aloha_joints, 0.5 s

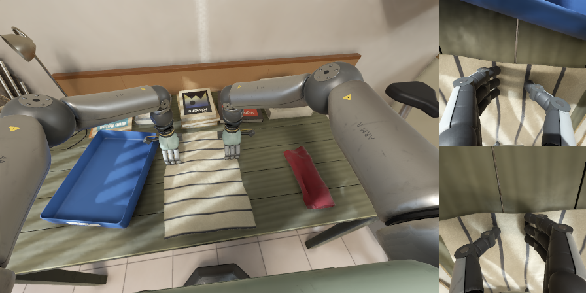R joints 95 8 -128 65 -57 18 -30, 649 -107 18, 0 0 -100, -100 -1 0, 41, tips 0 -31 145, 23 28 146, 0 28 146, -23 28 146. L joints 89 15 -114 63 -68 10 -40, 648 146 19, -2 0 -100, 100 1 -2, 42, tips 0 29 145, 23 -29 147, 0 -30 147, -23 -30 147. Torso joints 681. Base. Camera 159 -8 664, 63 -7 -78, -10 -99 0
[1.558, 0.270, -1.994, 1.096, -1.180, 0.172, -0.695, 0.33, 0.000, 0.029, 0.145, 0.023, -0.029, 0.147, 0.000, -0.030, 0.147, -0.023, -0.030, 0.147, 1.660, 0.145, -2.230, 1.136, -0.996, 0.317, -0.521, 0.32, 0.000, -0.031, 0.145, 0.023, 0.028, 0.146, 0.000, 0.028, 0.146, -0.023, 0.028, 0.146, 0.681, 0.000, 0.000, 0.000]

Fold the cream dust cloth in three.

[1.556, 0.277, -1.991, 1.113, -1.182, 0.168, -0.688, 0.23, 0.000, 0.023, 0.145, 0.023, -0.022, 0.146, 0.000, -0.023, 0.147, -0.023, -0.024, 0.146, 1.657, 0.148, -2.230, 1.147, -0.997, 0.314, -0.519, 0.25, 0.000, -0.026, 0.145, 0.023, 0.023, 0.146, 0.000, 0.023, 0.146, -0.023, 0.023, 0.146, 0.681, 0.000, 0.000, 0.000]
